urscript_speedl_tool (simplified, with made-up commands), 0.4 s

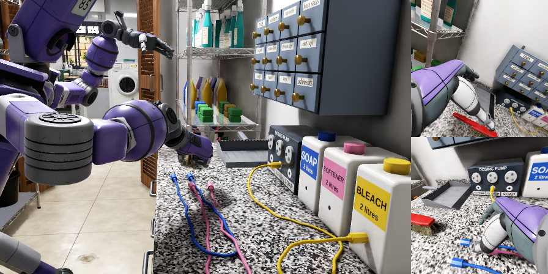R -26 266 899, -12 76 64, 99 1 17, 29, tips 15 16 124, 15 77 125, 6 44 74, -10 40 66. L -182 -51 1297, 53 51 -68, -80 2 -60, 96, tips 15 12 123, 21 -106 124, 4 -106 125, -13 -107 122. Base. Camera 338, 0 21 98, 100 -2 0

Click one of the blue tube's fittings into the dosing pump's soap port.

right: speedl(in_tool([0.032, -0.020, 0.042, 0.09, -0.03, -0.13]), a=5)
right: rq_move(176)
right: set_thumb([0.000, 0.000, 0.000])
right: set_index([0.000, 0.000, 0.000])
right: set_middle([0.000, 0.000, 0.000])
right: set_ring([0.000, 0.000, 0.000])
left: speedl(in_tool([0.000, 0.000, 0.000, 0.00, 0.00, 0.00]), a=5)
left: rq_move(0)
left: set_thumb([0.000, 0.000, 0.000])
left: set_index([0.000, 0.000, 0.000])
left: set_middle([0.000, 0.000, 0.000])
left: set_ring([0.000, 0.000, 0.000])
set_base([0.000, 0.000, 0.000])
